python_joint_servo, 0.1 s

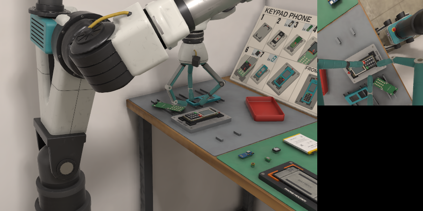R joints 127 19 -119 112 -70 65 139, 412 18 44, 1 -2 -100, -54 84 -3, 41, tips 0 -27 167, 23 13 168, -24 14 169. Torso joints 248. Camera -221 -925 537, 44 81 -39, 87 -49 -1
arm.servo_j([2.219, 0.324, -2.081, 1.958, -1.218, 1.137, 2.425])
arm.gripper.move(0.041)
arm.move_thumb(0.000, -0.027, 0.167)
arm.move_index(0.023, 0.013, 0.168)
arm.move_middle(-0.024, 0.014, 0.169)
torso.move(0.248)

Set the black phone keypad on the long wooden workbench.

arm.servo_j([2.219, 0.323, -2.081, 1.956, -1.218, 1.137, 2.424])
arm.gripper.move(0.046)
arm.move_thumb(0.000, -0.030, 0.167)
arm.move_index(0.025, 0.015, 0.167)
arm.move_middle(-0.026, 0.015, 0.167)
